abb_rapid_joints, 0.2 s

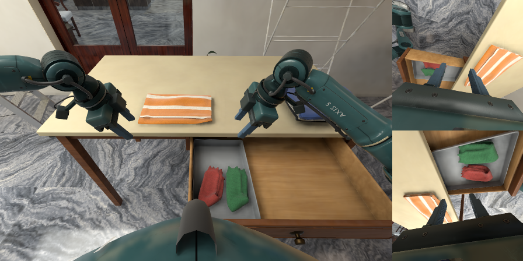R joints 57 39 -49 107 -109 93 -37, 481 -132 278, 18 30 -94, -98 -1 -19, 54. L joints 111 56 -117 112 -83 56 -32, 469 196 284, 23 -27 -93, 97 11 20, 54. Torso joints 377. Base. Head 0 46. Camera 110 1 637, 70 0 -72, 0 -100 0
T_ROB_R: MoveAbsJ [57.4,38.6,-49.4,106.9,-108.8,93.5,-36.8], vmax, fine, tool0;
T_ROB_R: g_MoveTo 54.3;
T_ROB_L: MoveAbsJ [111.5,55.6,-117.3,112.4,-83.5,56.1,-31.8], vmax, fine, tool0;
T_ROB_L: g_MoveTo 54.3;
Set_torso [377.1];
Set_base [0.0,0.0,0.0];
Set_head [0.1,45.8];

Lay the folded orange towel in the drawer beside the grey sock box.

T_ROB_R: MoveAbsJ [57.3,38.7,-49.3,107.1,-108.8,93.4,-36.8], vmax, fine, tool0;
T_ROB_L: MoveAbsJ [111.5,55.6,-117.3,112.5,-83.5,56.2,-31.6], vmax, fine, tool0;
Set_base [8.9,29.4,0.1];
Set_head [0.2,45.8];
